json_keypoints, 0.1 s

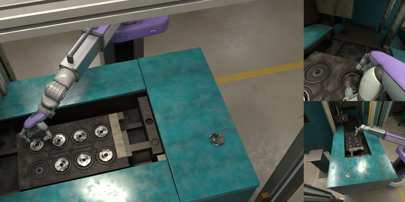R 645 -555 142, 47 -7 -88, -19 -98 -3, 28, tips 18 14 110, 15 82 110, 7 33 72, -8 29 66, -18 31 58. Base. Camera 1486 -364 1475, -54 19 -82, 32 95 1
{"arm": {"points": [588.5, -547.5, 247.7, 649.8, -531.8, 143.0, 640.6, -579.0, 141.6], "thumb": [17.6, 14.3, 109.8], "index": [15.0, 82.1, 110.2], "middle": [6.9, 32.9, 72.3], "ring": [-7.5, 28.9, 65.6], "little": [-17.6, 30.6, 58.4]}, "base": [0.0, 0.0, 0.000]}

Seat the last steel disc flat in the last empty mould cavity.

{"arm": {"points": [597.2, -521.7, 286.8, 658.9, -497.5, 182.2, 649.4, -557.6, 180.4], "thumb": [15.6, 5.4, 120.8], "index": [15.0, 89.1, 122.2], "middle": [6.9, 34.9, 81.3], "ring": [-8.0, 30.2, 74.0], "little": [-17.6, 31.6, 67.4]}, "base": [0.2, 0.0, 0.000]}
